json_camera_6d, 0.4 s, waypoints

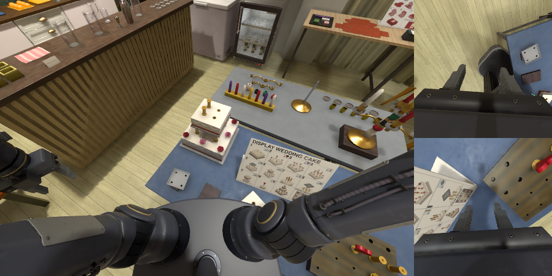R 524 266 599, 5 54 84, 33 79 -53, 41. L -447 133 451, 0 56 83, 80 -49 33, 66. Base. Head -1 56. Camera 827, 0 -56 -83
{"right": {"position": [0.524, 0.266, 0.599], "rotation": [0.944, -0.300, 0.136, 0.326, 0.785, -0.526], "gripper": 0.041}, "left": {"position": [-0.447, 0.133, 0.451], "rotation": [-0.595, -0.669, 0.446, 0.804, -0.493, 0.333], "gripper": 0.066}, "base": [0.000, 0.000, 0.000], "head": [-0.026, 0.977]}

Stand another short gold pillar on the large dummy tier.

{"right": {"position": [0.624, 0.377, 0.586], "rotation": [1.000, -0.018, -0.010, 0.010, 0.830, -0.558], "gripper": 0.041}, "left": {"position": [-0.447, 0.133, 0.451], "rotation": [-0.595, -0.669, 0.446, 0.804, -0.492, 0.334], "gripper": 0.066}, "base": [0.000, 0.000, 0.000], "head": [-0.026, 0.977]}
